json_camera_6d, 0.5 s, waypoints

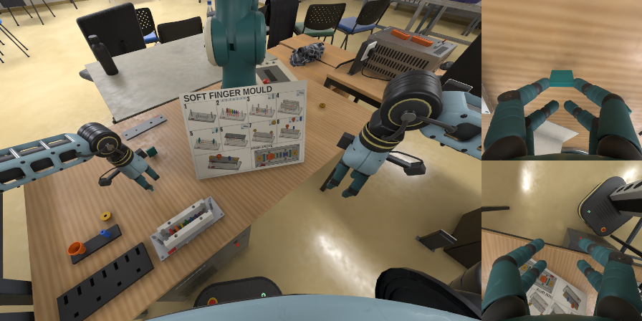R 248 45 448, 0 61 80, -59 64 -49, 48, tips 19 -32 131, 19 32 131, -19 32 131, -19 -32 131. L -307 60 628, 12 50 86, -74 -54 41, 30, tips 19 23 131, 19 -24 131, -19 -12 128, -19 11 128. Base. Camera 591, 0 -61 -79
{"right": {"position": [0.248, 0.045, 0.448], "rotation": [0.807, 0.471, -0.357, -0.591, 0.642, -0.488], "gripper": 0.048, "thumb": [0.019, -0.032, 0.131], "index": [0.019, 0.032, 0.131], "middle": [-0.019, 0.032, 0.131], "ring": [-0.019, -0.032, 0.131]}, "left": {"position": [-0.307, 0.060, 0.628], "rotation": [-0.665, 0.683, -0.303, -0.738, -0.536, 0.410], "gripper": 0.030, "thumb": [0.019, 0.023, 0.131], "index": [0.019, -0.024, 0.131], "middle": [-0.019, -0.012, 0.128], "ring": [-0.019, 0.011, 0.128]}, "base": [0.000, 0.000, 0.000]}

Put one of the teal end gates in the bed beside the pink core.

{"right": {"position": [0.249, 0.046, 0.448], "rotation": [0.807, 0.470, -0.358, -0.591, 0.638, -0.494], "gripper": 0.048, "thumb": [0.019, -0.032, 0.131], "index": [0.019, 0.032, 0.131], "middle": [-0.019, 0.032, 0.131], "ring": [-0.019, -0.032, 0.131]}, "left": {"position": [-0.197, 0.077, 0.568], "rotation": [-0.731, 0.629, -0.267, -0.671, -0.587, 0.453], "gripper": 0.016, "thumb": [0.019, 0.016, 0.129], "index": [0.019, -0.012, 0.128], "middle": [-0.019, -0.012, 0.128], "ring": [-0.019, 0.012, 0.128]}, "base": [0.000, 0.000, 0.001]}
